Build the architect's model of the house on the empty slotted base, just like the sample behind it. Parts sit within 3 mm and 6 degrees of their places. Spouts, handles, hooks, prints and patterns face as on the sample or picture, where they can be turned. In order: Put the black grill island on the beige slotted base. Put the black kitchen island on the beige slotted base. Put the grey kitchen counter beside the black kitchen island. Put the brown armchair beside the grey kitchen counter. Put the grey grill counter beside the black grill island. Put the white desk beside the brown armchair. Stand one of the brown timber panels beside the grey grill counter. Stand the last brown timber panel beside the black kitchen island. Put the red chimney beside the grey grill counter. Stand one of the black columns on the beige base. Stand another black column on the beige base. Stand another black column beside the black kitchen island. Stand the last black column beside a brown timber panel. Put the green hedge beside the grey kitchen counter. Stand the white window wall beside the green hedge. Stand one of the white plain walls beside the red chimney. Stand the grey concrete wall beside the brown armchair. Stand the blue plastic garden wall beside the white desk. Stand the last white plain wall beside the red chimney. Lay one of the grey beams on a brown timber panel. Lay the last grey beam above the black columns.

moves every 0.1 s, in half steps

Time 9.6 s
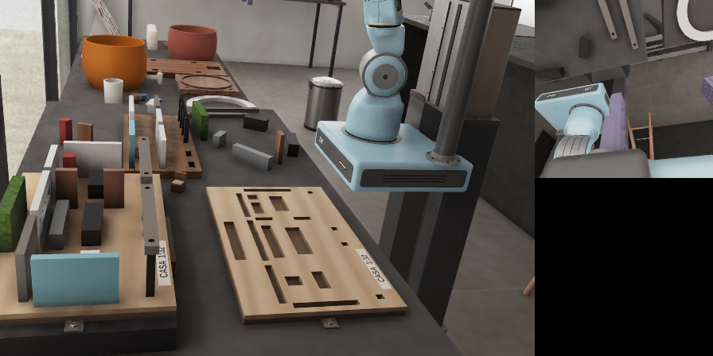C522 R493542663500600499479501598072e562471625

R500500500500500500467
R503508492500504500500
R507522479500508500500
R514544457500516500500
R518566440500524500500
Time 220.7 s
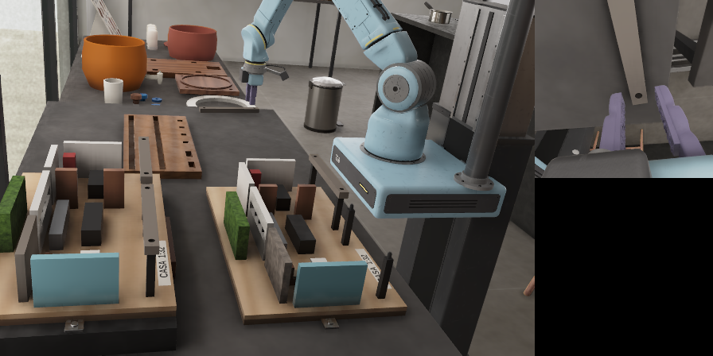C522 R502615667500600499469501595030e536500631

R471512492
R447522487
R432528483
R440524484
R459516488
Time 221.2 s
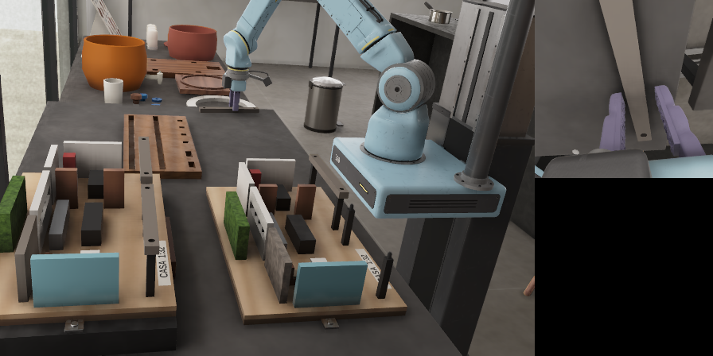C522 R490620663501600499469501595030e527507629

R482508496
hold
R500500500
hold
R500500500500502500484
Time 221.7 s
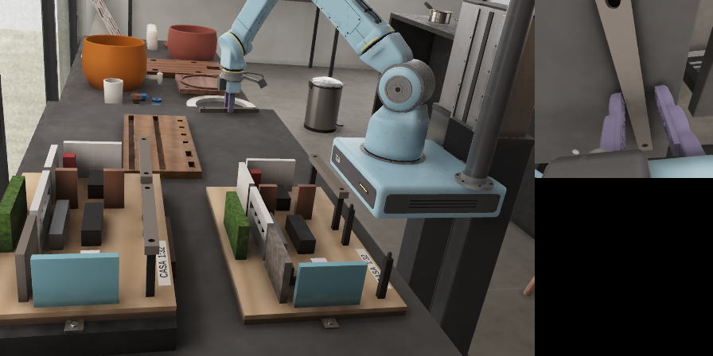C522 R486622662500600499469501595030e525508629

hold
R500500502
hold
R500498500
R503490494500498500500
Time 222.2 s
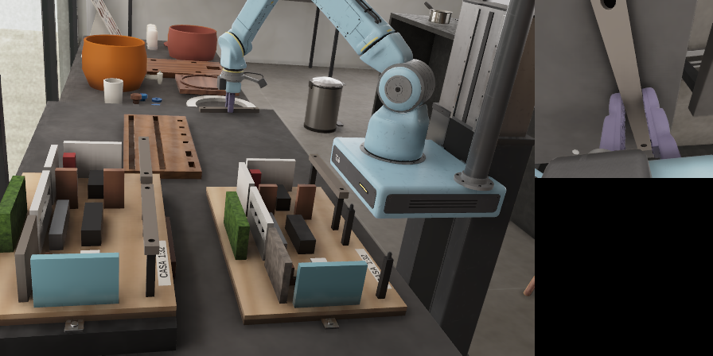C522 R486621663500600499470501595018e525508629

R506480483500496500494
R512464459500492500500
R518448438500488500500
R524442423500484500500
R528442413500482500500
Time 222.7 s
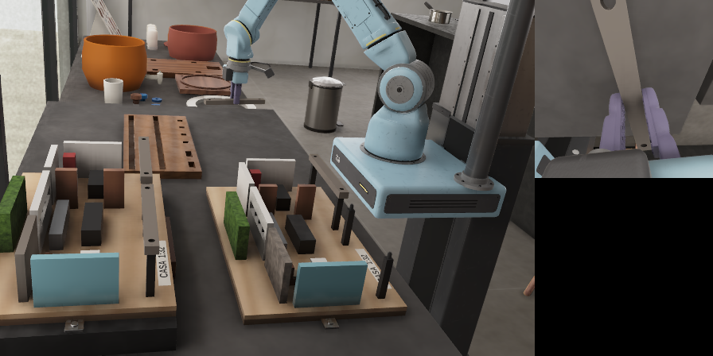C522 R491610648500600499460501592018e531497620

R528442409500482500500
R528442409498482500500
R528444411498482500500
R526444411500482500500
R529448405500482500500
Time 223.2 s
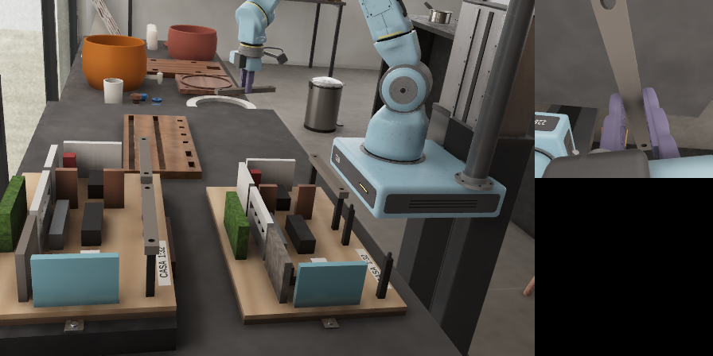C522 R499594623500600500445500583018e546482603

R531458403500480498500
R532472399500480498500
R530484395498480500500
R532494395498480500500
R532498395500478500500
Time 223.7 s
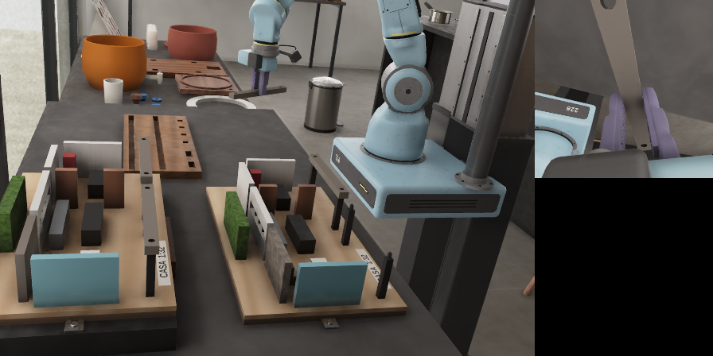C522 R507589598500600499431501573018e558474590

R532500393500478500500
R532500393500480500500
R532500393498480500500
R532500393498480500500
R532500395500480500500
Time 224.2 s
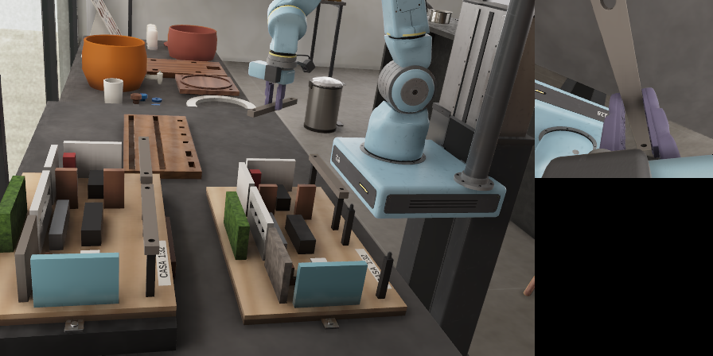C522 R517589566500600500417500556018e564472581

R532500395500478500500
R532498395498478500500
R532500393498480500500
R532500395500480500500
R534500396500480498500
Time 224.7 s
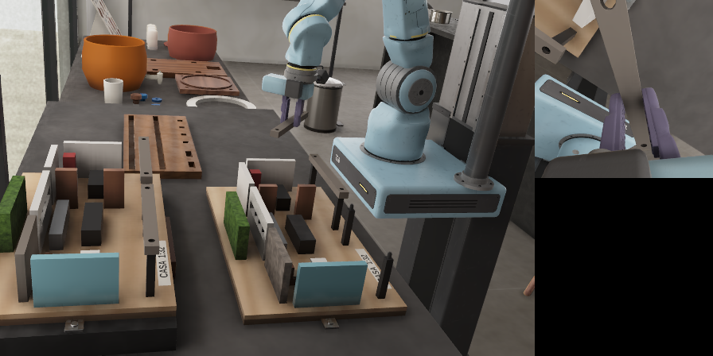C522 R526588538500600500408500539018e565473572

R534498394500478498500
R532500393498478500500
R532500395498480500500
R534500394500480500500
R532500395500480500500
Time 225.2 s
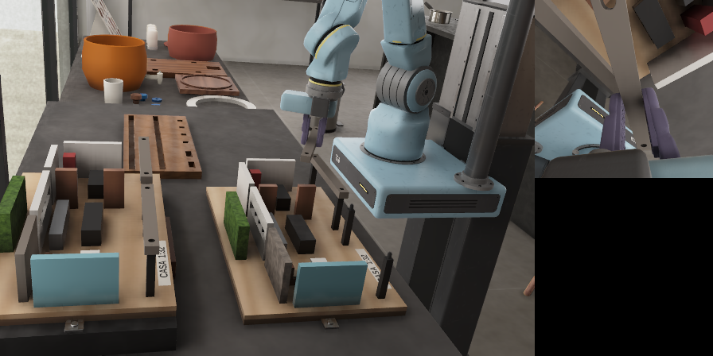C522 R536588509501600501402501519018e562476559

R532500397498480500500
R532500395498478500500
R534500396500478500500
R534500398500480500500
R534500396500480500500
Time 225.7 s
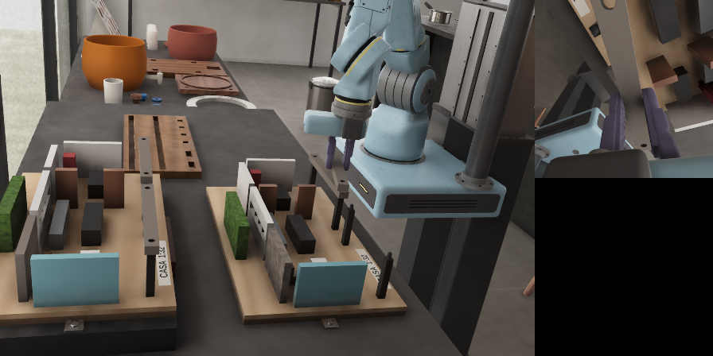C522 R544588484501600500400501501018e559483543

R532500393500480500500
R532502397498480500500
R531510401498480500500
R531520407500482500500
R521530432500486500500
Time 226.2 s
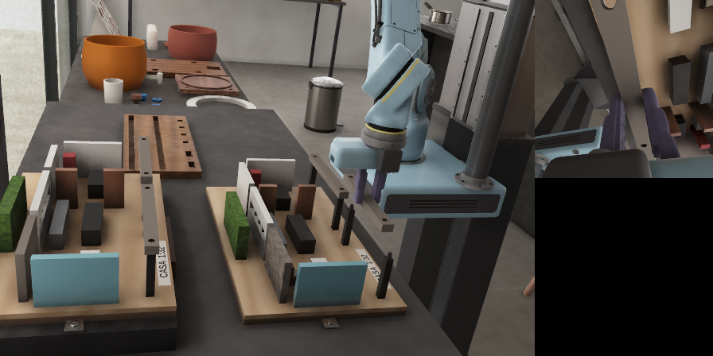C522 R553590456501600501402501483018e559495524

R514530459498492500500
R504518482
R501506494
hold
hold
R500502500500498502500
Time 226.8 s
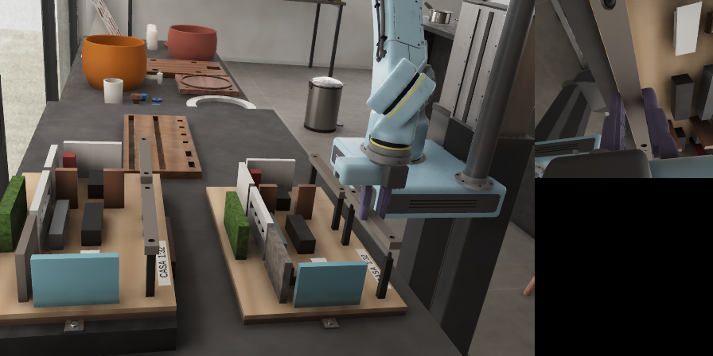C522 R555595451501600500402501479018e558500519

R502506502
R504510503
R502512502
R500512500
R500512500
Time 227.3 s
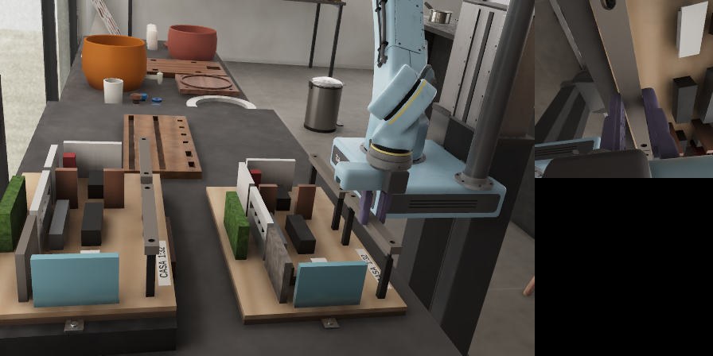C522 R555597451500600500402500478018e559501519

R500512500
R500512502
R500510500
R500508500
hold
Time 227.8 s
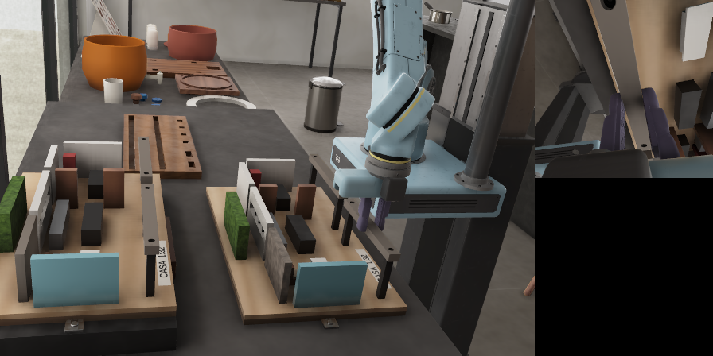C522 R555600451500600500402500478018e558502517

hold
R500500500500498500540
R502500500500498500540
R502500500500500500540
R502500500500500500540
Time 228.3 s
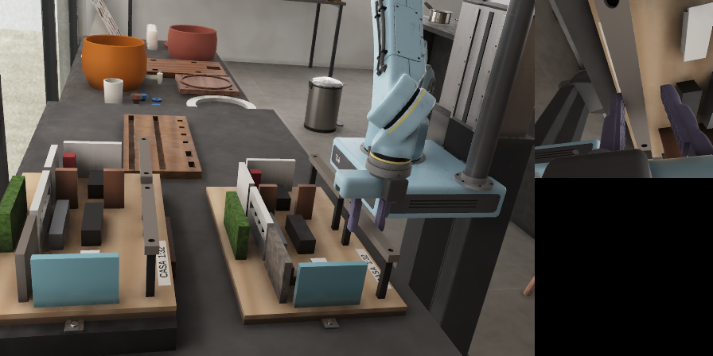C522 R555600451500600500403500478042e558502517

R500498500500500500530
R500488500
R500472500
R500448500
R500426500
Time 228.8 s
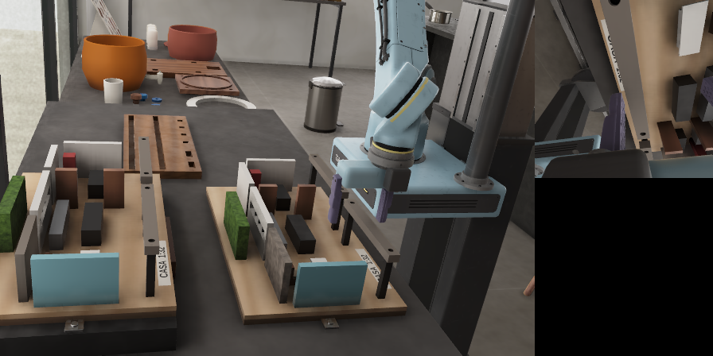C522 R555594451500600500403500478072e559499520

R500410500
R500404500
R500402500
R499408504
R498428516
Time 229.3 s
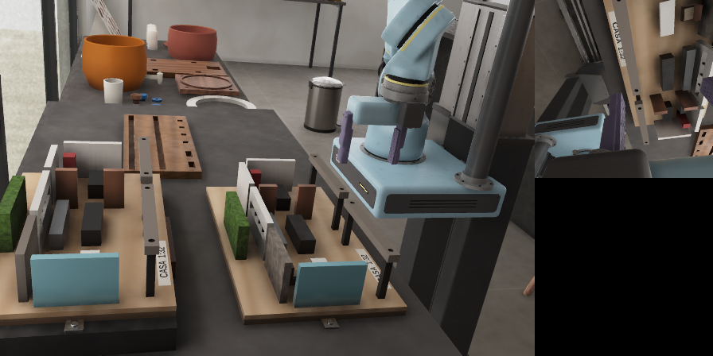C522 R555571451500600500403500478072e563491528

R494450533
R488482557500502500500
R484510575
R483536580
R484550573
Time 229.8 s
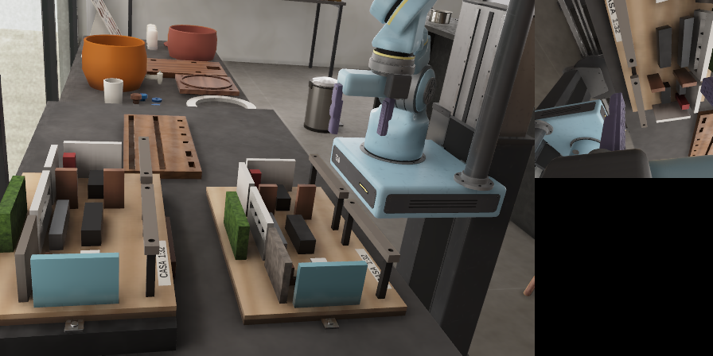C522 R552564465500600500402500478072e565482541

R489546555
R494532533
R496518516
hold
R500500500
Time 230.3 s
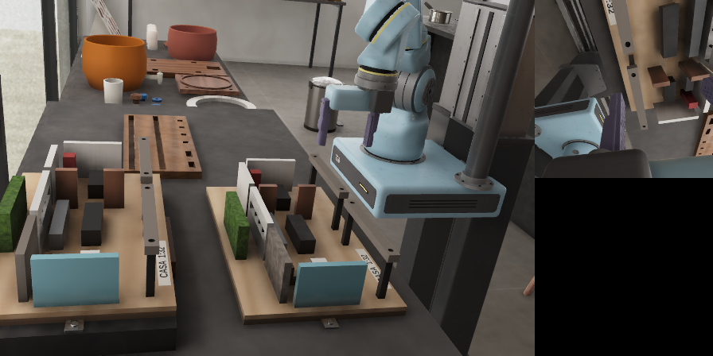C522 R550573475500600500402500479072e564481544

hold
hold
hold
hold
hold
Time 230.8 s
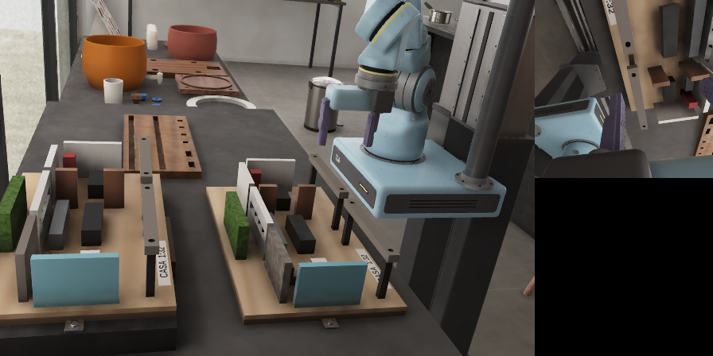C522 R550573475500600500402500478072e564481544

hold
hold
hold
hold
hold
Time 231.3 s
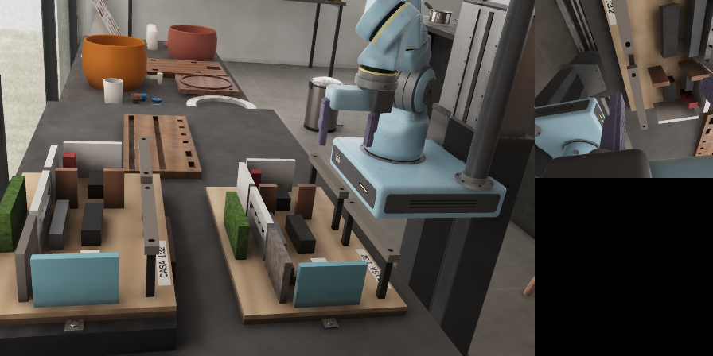C522 R550573475500600500402500478072e564481544

done
